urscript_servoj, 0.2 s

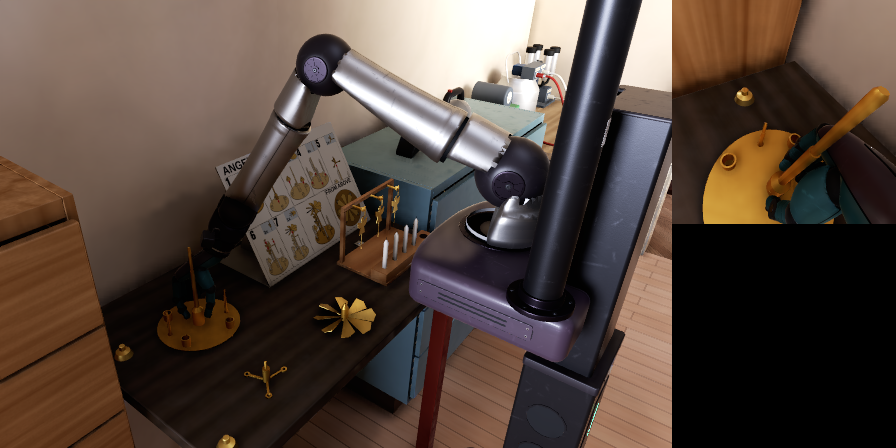R joints -16 67 3 82 70 19 -71, 569 269 32, -30 19 -94, 85 51 -17, 18, tips 15 24 124, 15 70 125, 7 43 72, -10 40 63, -22 39 58. Torso joints 766. Base. Camera -196 796 740, 53 -69 -49, -79 -62 2
servoj([-0.2862, 1.1655, 0.0509, 1.4236, 1.2158, 0.3369, -1.2389])
rq_move(208)
set_thumb([0.015, 0.024, 0.124])
set_index([0.015, 0.070, 0.125])
set_middle([0.007, 0.043, 0.072])
set_ring([-0.010, 0.040, 0.063])
set_little([-0.022, 0.039, 0.058])
set_torso([0.766])
set_base([0.000, 0.000, 0.0000])

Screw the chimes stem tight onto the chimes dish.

servoj([-0.3135, 1.2585, -0.0413, 1.1773, 0.9178, 0.7358, -1.3296])
rq_move(207)
set_middle([0.007, 0.043, 0.073])
set_ring([-0.010, 0.040, 0.065])
set_little([-0.021, 0.039, 0.059])
set_base([0.000, 0.000, 0.0001])
